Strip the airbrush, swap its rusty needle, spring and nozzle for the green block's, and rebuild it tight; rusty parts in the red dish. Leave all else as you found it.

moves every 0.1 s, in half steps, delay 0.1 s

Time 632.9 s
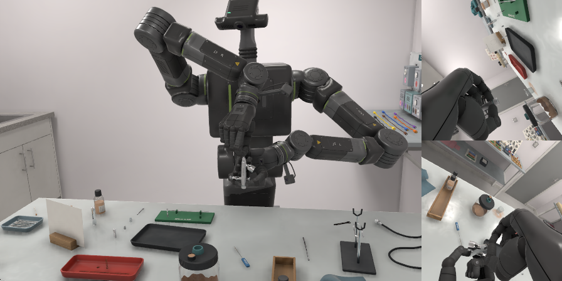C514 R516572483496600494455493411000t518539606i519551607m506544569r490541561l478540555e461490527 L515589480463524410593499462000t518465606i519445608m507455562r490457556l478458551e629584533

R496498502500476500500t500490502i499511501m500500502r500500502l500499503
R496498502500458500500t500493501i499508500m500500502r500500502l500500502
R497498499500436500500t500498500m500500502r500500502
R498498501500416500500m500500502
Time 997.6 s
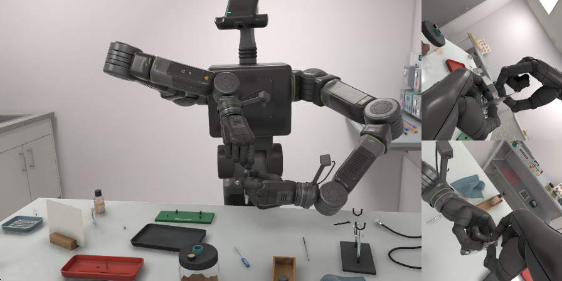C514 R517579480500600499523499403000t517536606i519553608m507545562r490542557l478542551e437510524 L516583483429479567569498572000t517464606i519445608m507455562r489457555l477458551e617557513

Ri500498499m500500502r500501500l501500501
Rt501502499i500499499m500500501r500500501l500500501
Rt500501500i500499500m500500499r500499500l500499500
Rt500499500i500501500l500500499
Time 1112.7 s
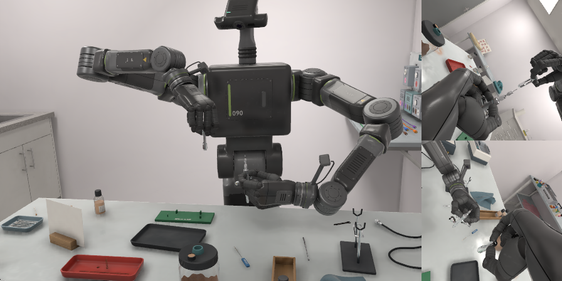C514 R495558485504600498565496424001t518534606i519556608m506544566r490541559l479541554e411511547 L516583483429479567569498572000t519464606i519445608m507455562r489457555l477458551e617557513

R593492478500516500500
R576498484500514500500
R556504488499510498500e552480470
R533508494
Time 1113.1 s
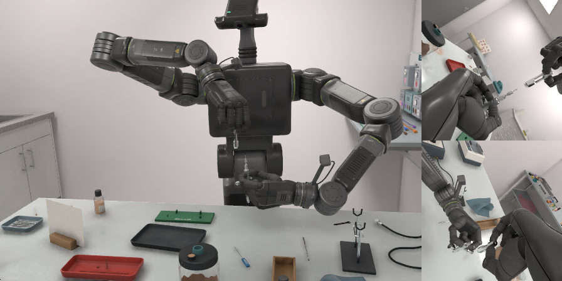C514 R513557481503600499557497418001t518534606i519556608m506544566r490541559l479541554e426503535 L516583483429479567569498572000t519464606i519445608m507455562r489457555l477458551e617557513

R511508500
hold
R499500503t501502499r500501499
hold
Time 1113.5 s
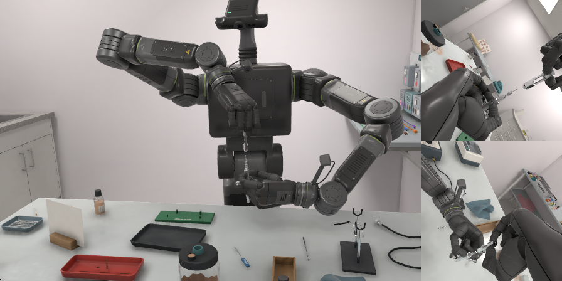C514 R518558480504600498555496416001t518534606i519556608m506544566r490541559l479541554e430502533 L516583483429479567569498572000t519464606i519445608m507455562r489457555l477458551e617557513

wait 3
R499498503
hold
hold
R499498503
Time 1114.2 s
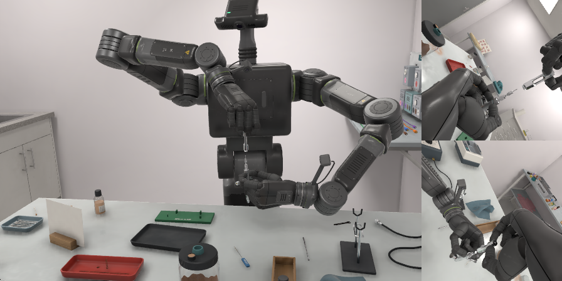C514 R518558480504600498555496417001t518534606i519556608m506544566r490542559l479541554e430502533 L516583483429479567569498572000t519464606i519445608m507455562r489457555l477458551e617557513

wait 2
R499500503
R499500503499502498500
R498502501501502497500
R497504499500500496500
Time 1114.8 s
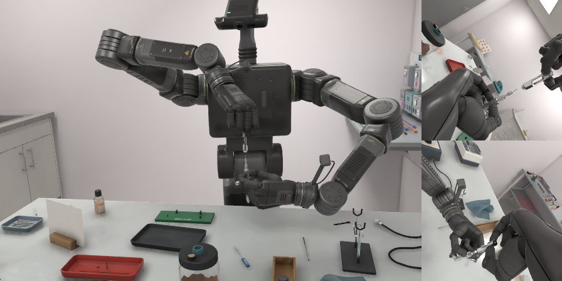C514 R517559480505600498554496416001t518534606i519556608m506544566r490542559l479541554e430502533 L516583483429479567569498572000t519464606i519445608m507455562r489457555l477458551e617557513

R497504499500500496500
R497502499
R499500503501500497500
hold
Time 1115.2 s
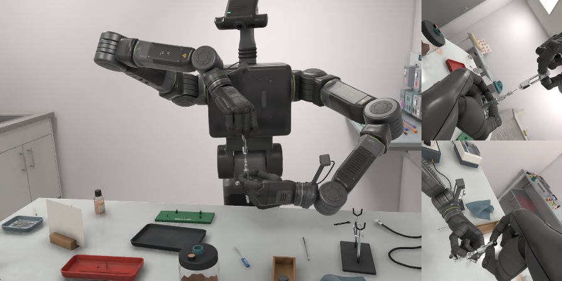C514 R517560479507600498554495416001t518534606i519556608m506544566r490542559l479541554e428503533 L516583483429479567569498572000t519464606i519445608m507455562r489457555l477458551e617557513

hold
R501498502
Lt501481489
hold
hold
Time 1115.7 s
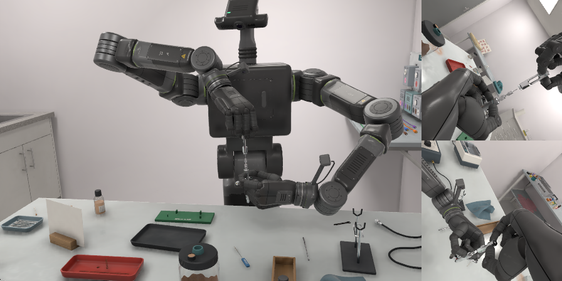C514 R517560479508600499554495416001t518534606i519556608m506544566r490542559l479541554e428504533 L516583483429479567569498572000t519464606i519445608m507455562r489457555l477458551e617557513

R501500502
R501504502498500501500
R502506504
R502508504
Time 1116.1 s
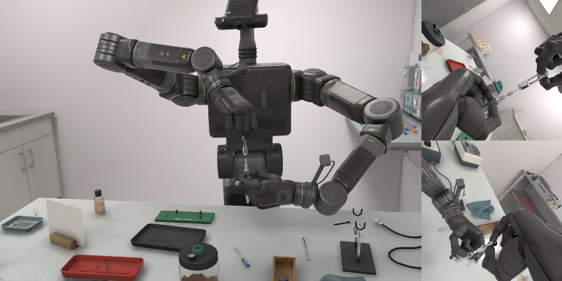C514 R517560479508600498554494416001t518534606i519556608m506544566r490542559l479541554e428504533 L516583483429479567569498572000t519464606i519445608m507455562r489457555l477458551e617557513

R502510504
R502512504
R501510502
R499508503
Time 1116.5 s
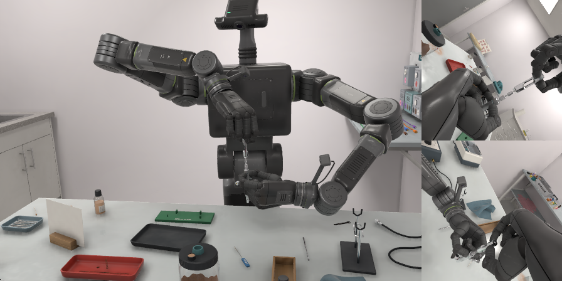C514 R517563479508600498554494416001t518534606i519556608m506544566r490542559l479541554e428505532 L516583483429479567569498572000t519464606i519445608m507455562r489457555l477458551e617557513

R499508503
R502508504
R502506504
R502506504
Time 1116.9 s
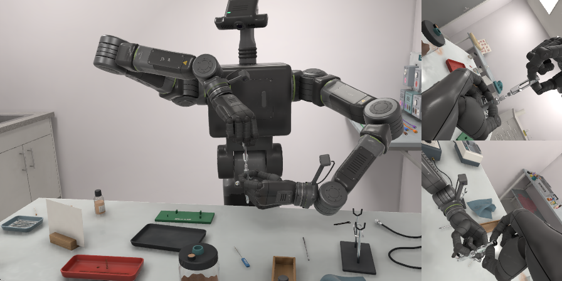C514 R517565479508600498554494416001t518534606i519556608m506544566r490542559l479541554e428506531 L516583483429479567569498572000t519464606i519445608m507455562r489457555l477458551e617557513

R499506503
R499506503501500502500
hold
hold
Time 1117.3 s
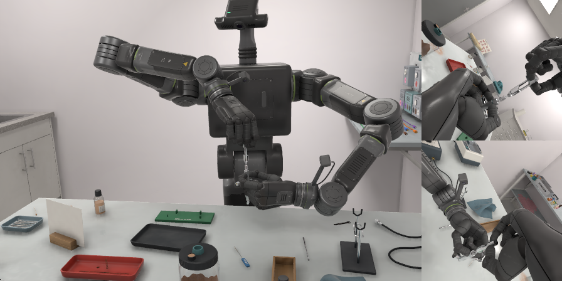C514 R517566479507600498554494416001t518534606i519556608m506544566r490542559l479541554e428506531 L516583483429479567569498572000t518464606i519445608m507455562r489457555l477458551e617557513

hold
hold
R502498504497500499500
R502498504496500500500
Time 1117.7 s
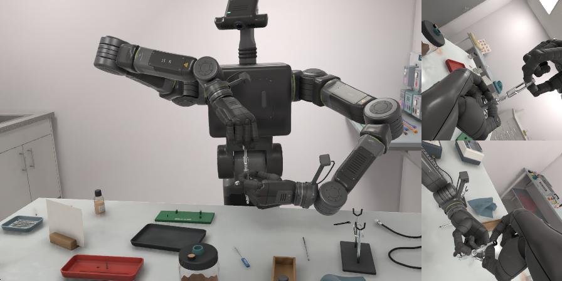C514 R517566479507600498554495416001t518534606i519556608m506544566r490542559l479541554e429506531 L516583483429479567569498572000t518464606i519445608m507455562r489457555l477458551e617557513

R501498506494500501500
R501498506492500501500
R501500506492502501500
R500502504494500501500
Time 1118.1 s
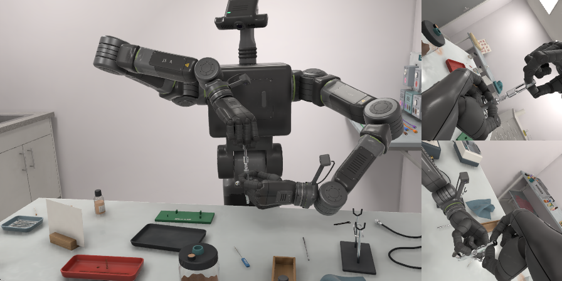C514 R517567480506600494554491416001t518534606i519556608m506544566r490542559l479541554e428506531 L516583483429479567569498572000t518464606i519445608m507455562r489457555l477458551e617557513

R502502504
R501502502
R501502502
hold
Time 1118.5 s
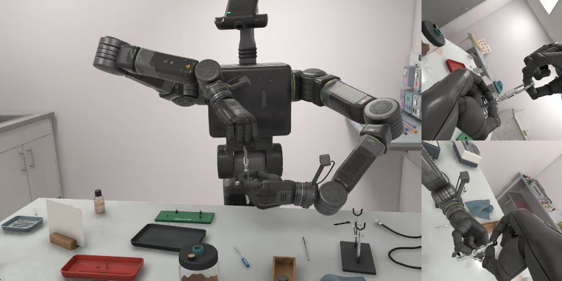C514 R517567480506599492554490417001t518534606i519556608m506544566r490542559l479541554e428506531 L516583483429479567569498572000t518464606i519445608m507455562r489457555l477458551e617557513

hold
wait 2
R499496503
hold
hold
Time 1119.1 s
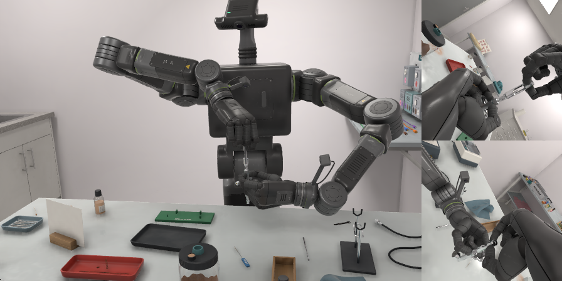C514 R517567480506599492554490417001t518534606i519556608m506544566r490542559l479541554e428506531 L516583483429479567569498572000t518464606i519445608m507455562r489457555l477458551e617557513

R502498504502500499500
hold
hold
hold
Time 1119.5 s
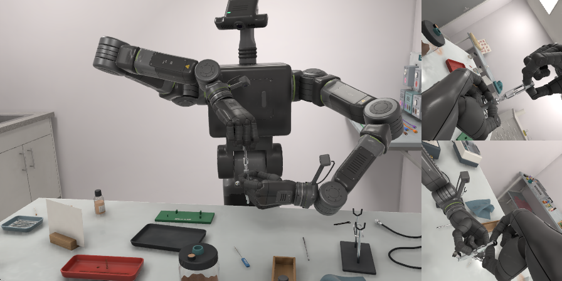C514 R517567480507600493554490417001t518534606i519556608m506544566r490542559l479541554e428506531 L516583483429479567569498572000t518464606i519445608m507455562r489457555l477458551e617557513

hold
R501500502
R501502502
hold
R499502503
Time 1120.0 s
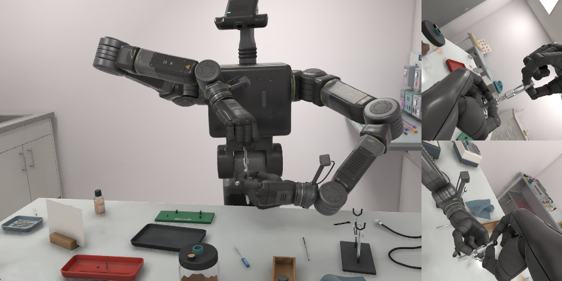C514 R517568480507599493554490417001t518534606i519556608m506544566r490542559l479541554e428507531 L516583483429479567569498572000t518464606i519445608m507455562r489457555l477458551e617557513

R499502503e503494501
Re504494500
hold
hold
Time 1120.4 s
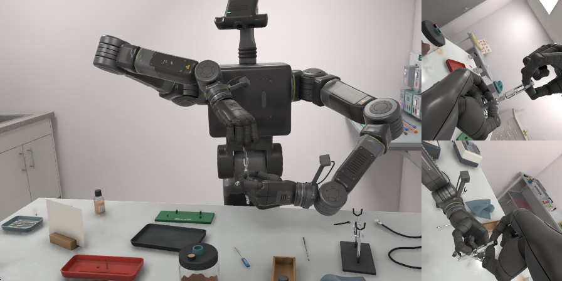C514 R517568480507599493554490417001t518534606i519556608m506544566r490542559l479541554e428506531 L516583483429479567569498572000t518464606i519445608m507455562r489457555l477458551e617557513

R499498503
R499494503
hold
hold
hold
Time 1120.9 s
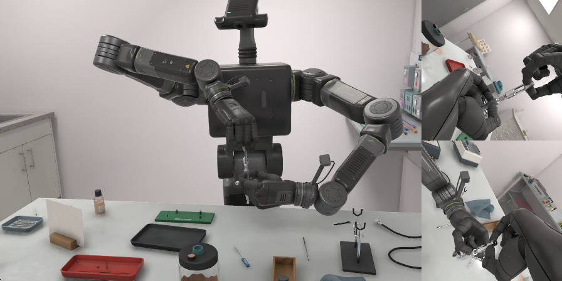C514 R517567480507600493554490417001t518534606i519556608m506544566r490542559l479541554e428506532 L516583483429478567569498572000t518464606i519445608m507455562r489457555l477458551e617557513

R502498504
hold
hold
R501500502
hold
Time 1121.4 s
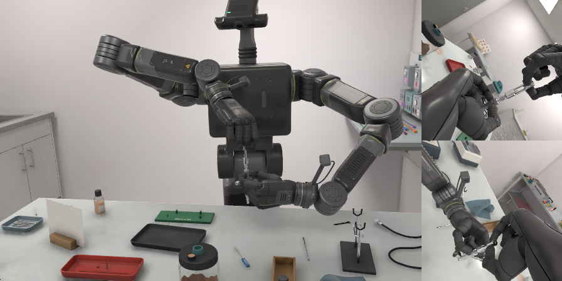C514 R517567480507600493554490417001t518534606i519556608m506544566r490542559l479541554e428506532 L516583483429479567569498572000t518464606i519445608m507455562r489457555l477458551e617557513

R501502502
hold
R499502503
hold
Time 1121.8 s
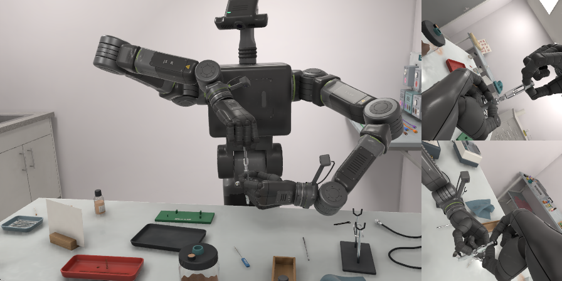C514 R517568480507600493554490417001t518534606i519556608m506544566r490542559l479541554e428506531 L516583483429479567569498572000t518464606i519445608m507455562r489457555l477458551e617557513

hold
hold
R502496504
R502492504
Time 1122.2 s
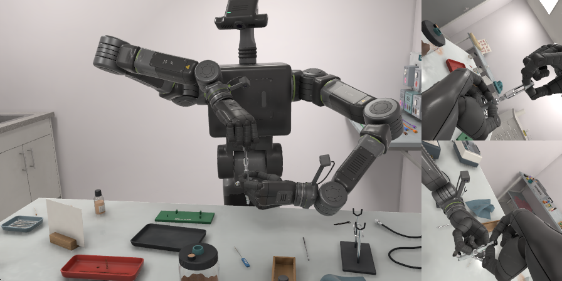C514 R517568480507600493554490417001t518534606i519556608m506544566r490542559l479541554e428506531 L516583483429479567569498572000t518464606i519445608m507455562r489457555l477458551e617557513

R501492502
hold
hold
R500498504
hold
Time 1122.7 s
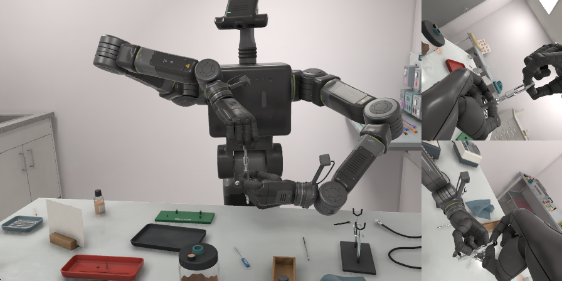C514 R517567480507600493554490417001t518534606i519556608m506544566r490542559l479541554e428506532 L516583483429479567569498572000t518464606i519445608m507455562r489457555l477458551e617557513

hold
R501498502
hold
R501500502
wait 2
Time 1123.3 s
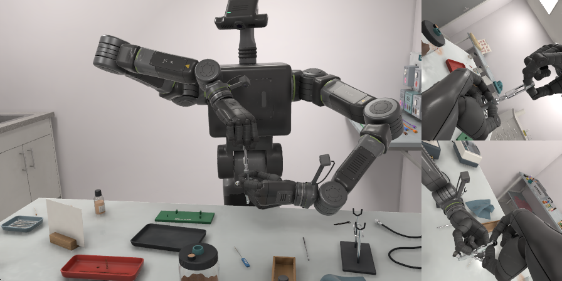C514 R517567480507600493554490417001t518534606i519556608m506544566r490542559l479541554e428506532 L516583483429479567569498572000t518464606i519445608m507455562r489457555l477458551e617557513

R502500504
hold
hold
hold
R499496503
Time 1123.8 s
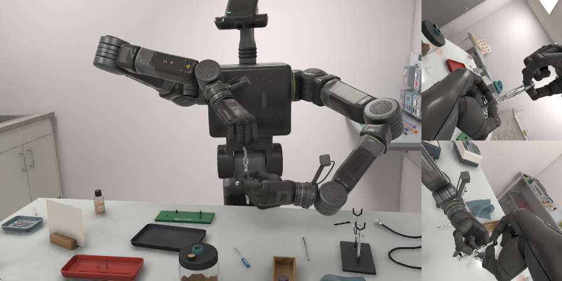C514 R518568480507600493554490417001t518534606i519556608m506544566r490542559l479541554e428506531 L516583483429479567569498572000t518464606i519445608m507455562r489457555l477458551e617557513

hold
R499494503
R501494502
hold
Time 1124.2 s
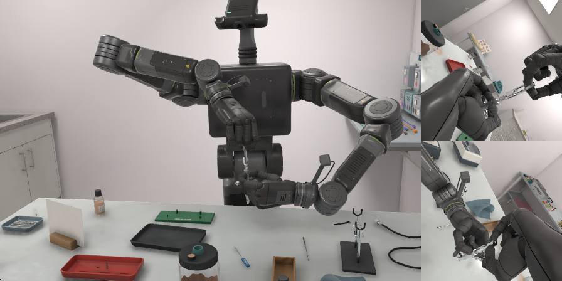C514 R517567480507600493554490417001t518534606i519556608m506544566r490542559l479541554e428506532 L516583483429479567569498572000t518464606i519445608m507455562r489457555l477458551e617557513

hold
hold
R499498503502500499500
hold
R498500501502500499500
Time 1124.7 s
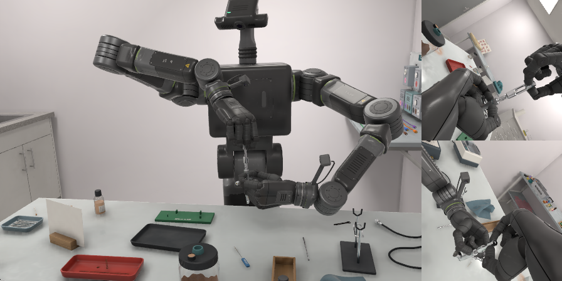C514 R517567480507600493554491416001t518534606i519556608m506544566r490542559l479541554e428506532 L516583483429479567569498572000t518464606i519445608m507455562r489457555l477458551e617557513

R500500500502500499500
R501500502504500498500
hold
hold
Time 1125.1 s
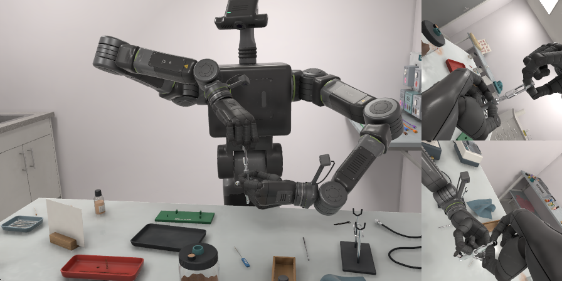C514 R517567480508600495554492416001t518534606i519556608m506544566r490542559l479541554e428506532 L516583483429479567569498572000t518464606i519445608m507455562r489457555l477458551e617557513

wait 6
R501498502
R501500502
hold
hold
R499500503
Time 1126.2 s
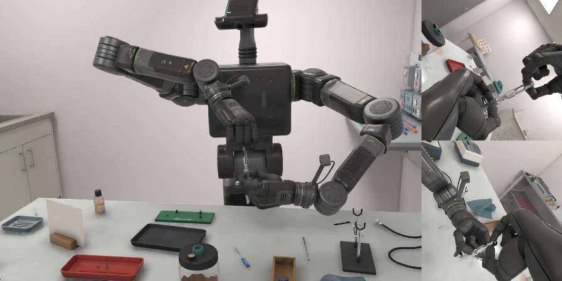C514 R517568480508600495554492416001t518534606i519556608m506544566r490542559l479541554e428506531 L516583483429479567569498572000t518464606i519445608m507455562r489457555l477458551e617557513

hold
R501500502
hold
hold
hold
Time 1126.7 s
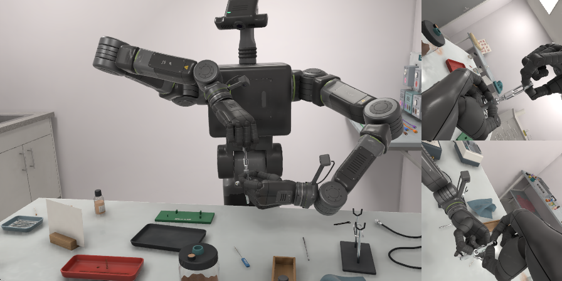C514 R517568480508600495554492416001t518534606i519556608m506544566r490542559l479541554e428506531 L516583483429479567569498572000t518464606i519445608m507455562r489457555l477458551e617557513

R499500503
R499502503
R501506502
R502508504
R502508504
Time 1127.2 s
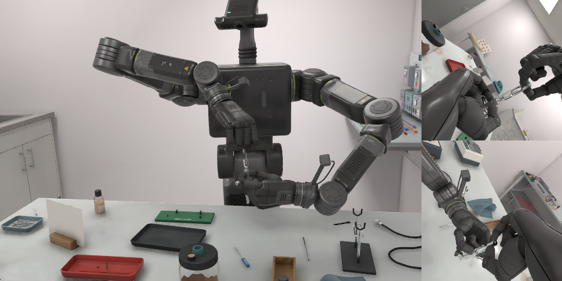C514 R517569480508600495554492416001t518534606i519556608m506544566r490542559l479541554e428507531 L516583483429479567569498572000t518464606i519445608m507455562r489457555l477458551e617557513

R501508502
R501506502
R501504502
hold
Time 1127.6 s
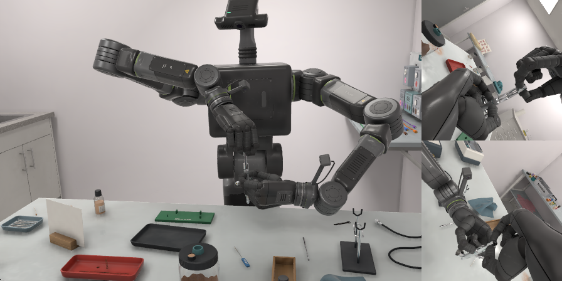C514 R517571480508600495554492416001t518534606i519556608m506544566r490542559l479541554e428508530 L516583483429479567569498572000t518464606i519445608m507455562r489457555l477458551e617557513

R499500503
hold
hold
R501500502
hold
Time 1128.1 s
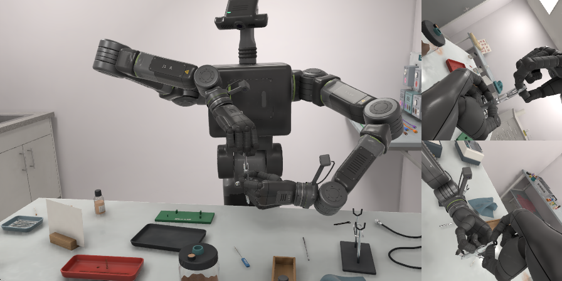C514 R517571480508600495554492416001t518534606i519556608m506544566r490542559l479541554e428508530 L516583483429479567569498572000t518464606i519445608m507455562r489457555l477458551e617557513

hold
R502498504500508500500
R500498504500518500500t499504499i501494497m500500499l500500499
R499498503500532500500t499505498i501493496m500500498r500501498
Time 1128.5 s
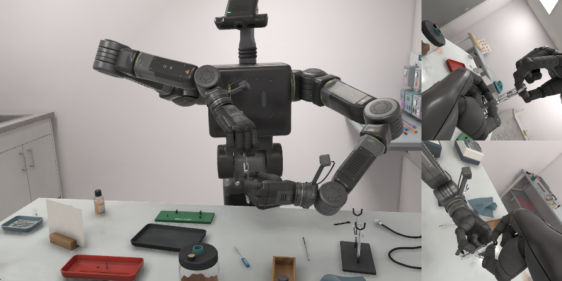C514 R517571480508600496552492415001t518534606i519556608m506544566r490542559l479541554e428508530 L516583483429479567569498572000t518464606i519445608m507455562r489457555l477458551e617557513

R499500503502544499500t500506498m500500497l500501498e530480489
R500500504503558501500i501493496r500501498
R500500504503570501500m500501498
R500500504503576501500e575472476
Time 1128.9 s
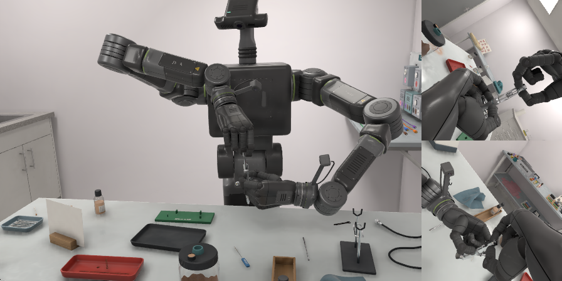C514 R517571480506600495525493403001t517534606i519556608m506544564r490543557l478542552e434504528 L516583483429479567569498572000t518464606i519445608m507455562r489457555l477458551e617557513

R499500503503578501500
R500498504503578503500
R500498504503576503500
R500500504503562501500e567494483
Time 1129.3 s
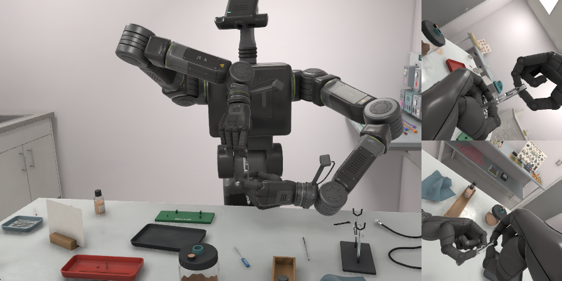C514 R517571481503600494471495405001t517534606i519556608m506545563r490543556l478542552e449499523 L516583483429479567569498572000t518464606i519445608m507455562r489457555l477458551e617557513

R500500504503546501500
R497500503501526502500
hold
hold
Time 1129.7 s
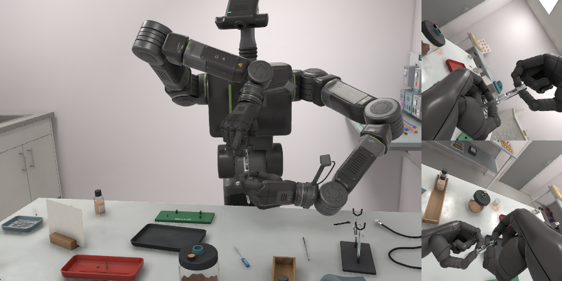C514 R517571481500600495440496420001t517534606i519556608m506545563r490543556l478542552e459498521 L516583483429478567569498572000t518464606i519445608m507455562r489457555l477458551e617557513

hold
hold
R501500502502496499500t501503499i501496498
R501500502502492499500t500500501i500499500
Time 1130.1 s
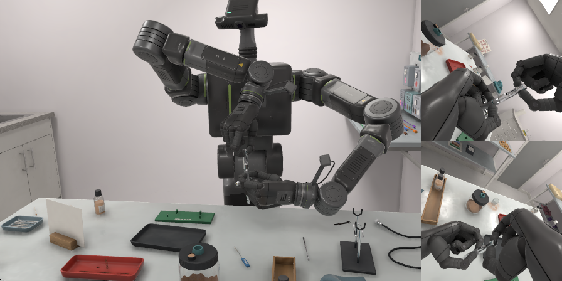C514 R517571481499600495439496421001t517534606i519556608m506545563r490543556l478542552e460498521 L516583483429479567569498572000t518464606i519445608m507455562r489457555l477458551e617557513

R499500503502480499500t500499500i500501500
R499500503500466500500t500498500i500502500
R498500501497442499500t500497500i500503500e445504514
R500498500497422497500t500497500i500503500
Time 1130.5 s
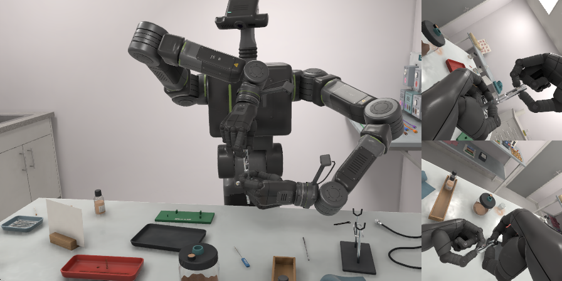C514 R517572481500600496454497411004t518532606i519557608m506545563r490543556l478542552e456499521 L516583483429478567569498572000t518464606i519445608m507455562r489457555l477458551e617557513

R498496501497404497500t500497500i500503500e401522528
R498496501495394498500t500499500i499504500m500499505r500499502l500500502
R500498500495398498500t500501500m500498507r500498506l501498505e411536531
R502498499497406497500m500498507r500498506l500499503e433528527
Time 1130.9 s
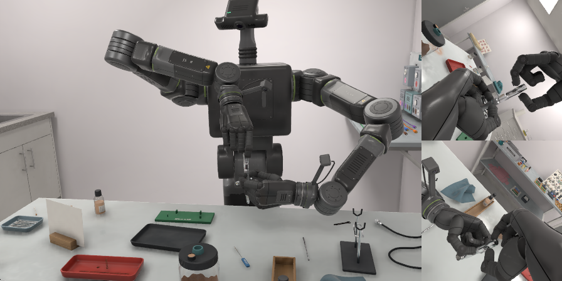C514 R517572481504600495521495402009t518529607i518562608m506545565r490542558l478542553e438503526 L516583483429479567569498572000t518464606i519445608m507455562r489457555l477458551e617557513

R502496499497414497500m500500506r500499503l501497504
R503496501497422497500m500500505r500500502l500499504
R504496500497430497500m500500502r500500502l501499503
R504496498495430498500m500500502e479570487
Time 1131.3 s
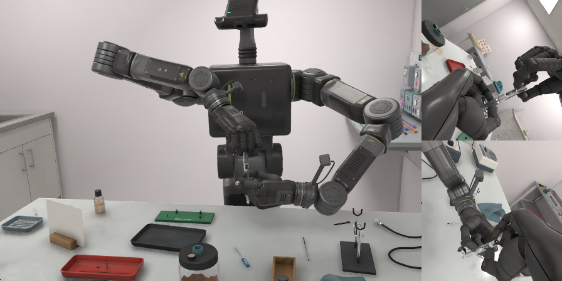C514 R518571480508600497572493431007t518531607i518563608m506543573r490541563l478539558e427509531 L516583483429479567569498572000t518464606i519445608m507455562r489457555l477458551e617557513

R503496501495426498500r500500502l500500501e489602474
R501498502497424499500r500500502l500500501e501614469
R501500502497418499500e524608461
R503500503496404500500
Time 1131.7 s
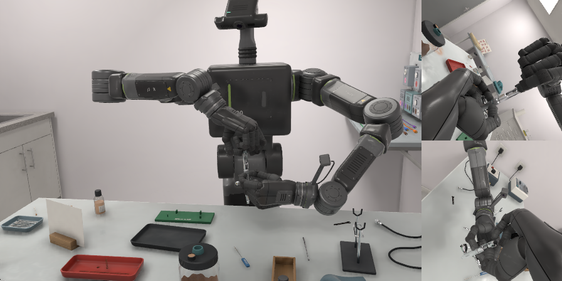C514 R518571480510600500597491476007t518531607i518563608m506543574r490540565l478539559e424527527 L516583483429479567569498572000t518464606i519445608m507455562r489457555l477458551e617557513

R504498505496394500500
R507494506495386498500
R505498507495386498500e607504450
R504498505495386498500e617486457
